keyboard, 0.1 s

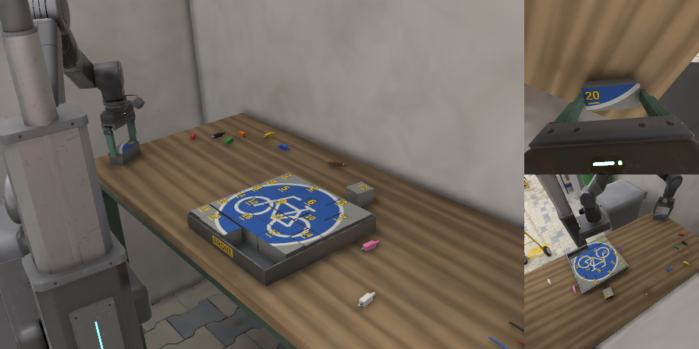R -470 663 1639, 0 100 -1, -35 -1 -94, 98. Camera 1555, -3 43 90, 100 7 0

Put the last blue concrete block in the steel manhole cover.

> x10
